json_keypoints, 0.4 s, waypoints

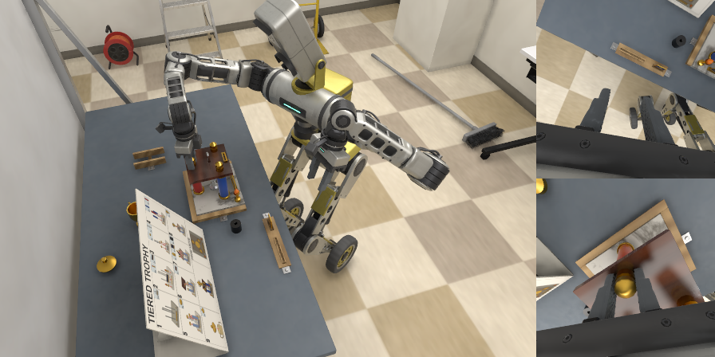R 453 -145 164, 0 0 -100, -77 -63 0, 25. L 333 287 293, 28 -9 -95, -29 -96 0, 42. Base. Camera 943 733 1106, -47 -49 -73, -69 72 -4
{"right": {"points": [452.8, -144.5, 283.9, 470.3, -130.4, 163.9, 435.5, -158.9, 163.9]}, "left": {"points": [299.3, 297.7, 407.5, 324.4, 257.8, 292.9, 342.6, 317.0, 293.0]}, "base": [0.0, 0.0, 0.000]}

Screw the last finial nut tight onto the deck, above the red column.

{"right": {"points": [452.6, -144.4, 283.8, 474.4, -126.9, 163.8, 431.0, -162.2, 163.9]}, "left": {"points": [299.5, 297.5, 407.6, 324.6, 257.6, 293.0, 342.8, 316.8, 293.1]}}
